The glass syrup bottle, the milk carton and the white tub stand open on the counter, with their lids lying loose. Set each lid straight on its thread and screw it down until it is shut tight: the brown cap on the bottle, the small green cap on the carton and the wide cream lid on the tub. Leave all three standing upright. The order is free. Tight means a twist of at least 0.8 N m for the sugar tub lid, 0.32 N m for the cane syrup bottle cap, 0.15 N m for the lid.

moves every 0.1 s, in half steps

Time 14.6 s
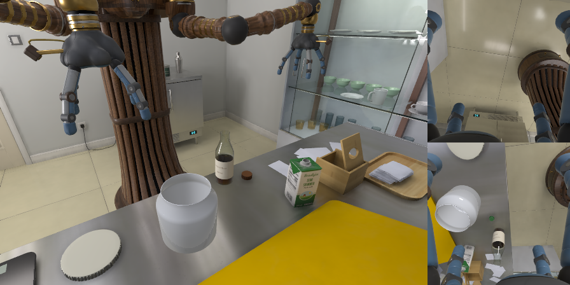C527 R434549390505600497531501595196t500390679i609500679m500609679r391500679e332484430 L612556557501600499496499400195t500610679i610500679m500390679r390500679e520506513

R499498502 L499498502t500499500i499500500m500501500r501500500
R506500506500492500500t500506500i494500500m500494500r506500500 Lt500494500i494500500m500506500r506500500
R521506513499480502500t500512500i489500500m500489500r511500500 Lt500488500i488500500m500512500r512500500
R544512522496462501500t500511500i489500500m500489500r511500500 L493502496496504499500t500489500i488500500m500512500r512500500e490490493
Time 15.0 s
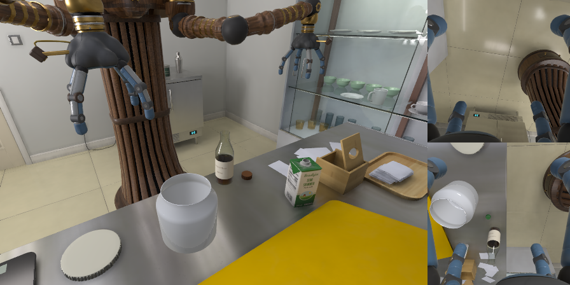C527 R437550391504600497521502598182t500399679i601500679m500601679r399500679e334485429 L612556557501600499496499400181t500600679i600500679m500400679r400500679e520506513

R568516531494444498500t500509500i489500500m500489500r511500500 L481508486492510498500t500491500i489500500m500511500r511500500e478470483
R588518539489426496500t500506500i489500500m500489500r511500500 L463514470489520496500t500495500i489500500m500511500r511500500e462472474
R603520546479412494500t500505500i489500500m500489500r511500500 L446520452483532493500t500495500i489500500m500511500r511500500e448490465
R611520553471406493500t500505500i489500500m500489500r511500500 L428526434476542489500t500494500i489500500m500511500r511500500e431502458
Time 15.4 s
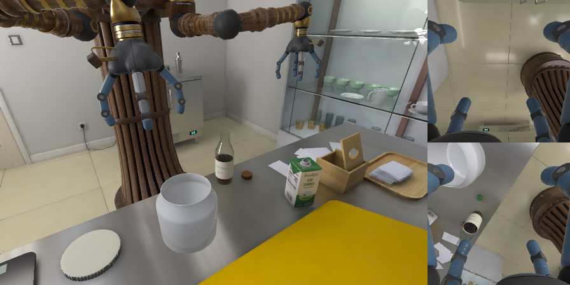C527 R458554400510599490462513592160t500408679i588500679m500588679r412500679e346488428 L603560548504599487476489404159t500592679i587500679m500413679r413500679e512501507

R613520555465406491500t500507500i489500500m500489500r511500500 L415532422471548485500t500493500i489500500m500511500r511500500e419506457
R613516555466406496500t500508500i489500500m500489500r511500500 L409536416470552482500t500492500i489500500m500511500r511500500e412506459
R611516553470408503500t500508500i489500500m500489500r511500500e546508501 L409536416471552479500t500492500i495500500m500505500r505500500e409512464
R611516548478412512500t500509500i489500500m500489500r511500500e605502507 L412536419472548475500t500491500i495500500m500505500r505500500e412518467
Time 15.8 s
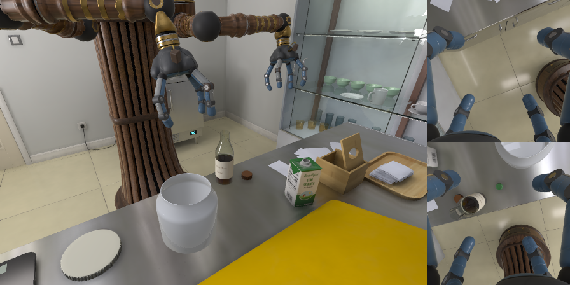C527 R483559410522595479413528539137t500417679i574500679m500574679r426500679e360490427 L583568528510592463439477425139t500582679i577500679m500423679r423500679e492503498

R610514544489416524500t500509500i489500500m500489500r511500500e631502517 L415536422474546475500t500491500e414504472
R606514545498418529500t500509500i488500500m500488500r512500500e638510527 L420536425477544474500t500501500i495500500m500505500r505500500e423484479
R597512540504424526500t500509500i488500500m500488500r512500500 L427532430477538474500t500493500i483500499m500517499r517500499e427490484
R589514538507428525500t500510500i488500500m500488500r512500500 L430528435479534473500t500499500i499500500m500500499r500500499
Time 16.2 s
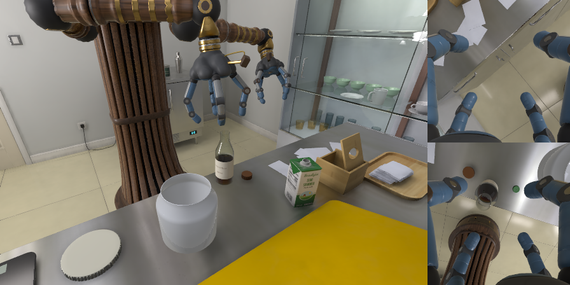C527 R505562419510599490402508481112t500429679i561500679m500560679r440500679e389491433 L567575511514582444414482452122t500575679i566500679m500434679r434500679e473502493

R583520536506428521500t500511500i487500500m500487500r513500500 L429526437480532471500t500496500i504500500m500496500r496500500
R579528535506428514500t500512500i488500500m500488500r512500500 L431528437480532471500e425534494
R576538533507428511500t500512500i494500500m500494500r506500500 L430530435480532469500e423540499
R574554533504428507500t500513500i496500500m500496500r504500500 L420534425478532462500e404552506
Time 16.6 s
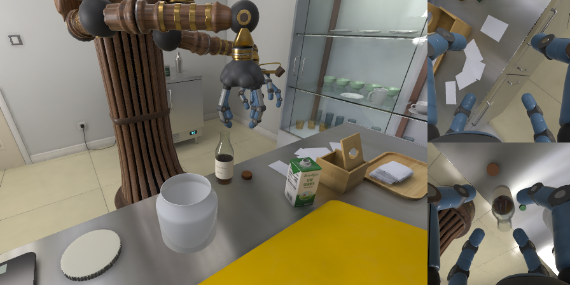C527 R523570427501600500427501432085t500444679i549500679m500549679r451500679e416496445 L551581495517568429403500476128t500574679i573500679m500427679r427500679e455510492

R566570531501434504500t500503499i494500499m500494499r506500499 L414538419477532458500e392556513
R546572520498452499500t500509497i484500495m500484495r516500495 L416536424478530456500e384574523
R526570512497470497500t500504500i500500499m500500499r500500499 L421532430479526458500
R511570505497482497500t500507499i495500498m500495498r505500498 L425532431479522458500
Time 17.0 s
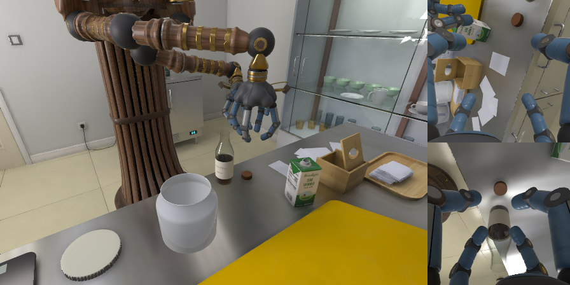C527 R532584431499600501452500412067t500452678i539500676m500539676r461500676e431505457 L536588480519553417404526494128t500574679i574500679m500426679r426500679e430524497

R501568502t500501501i508500502m500508502r492500502 L427532432481520459500e397572548
R499568502 L429532432482518457500e401574558
R498566501t500499501i506500502m500506502r494500502 L432530435482516457500e407574566
R498562501 L435528438483512461500e422562564
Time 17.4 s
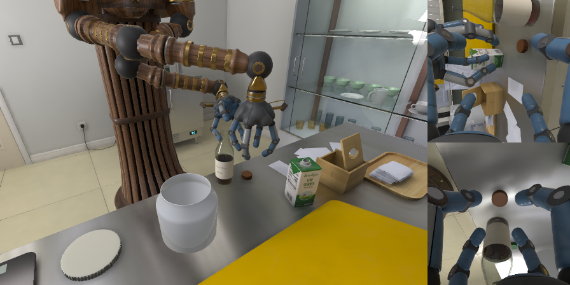C527 R533601431500600500455500411074t500453679i546500679m500546679r454500679e433514460 L519595463521532408419559502128t500574679i574500679m500426679r426500679e408539509

R498546501 L449522453486508471500e449540545
R499528502 L468514469491504481500e473520525
R497512503 L486508485497502491500
R497502503500500500500
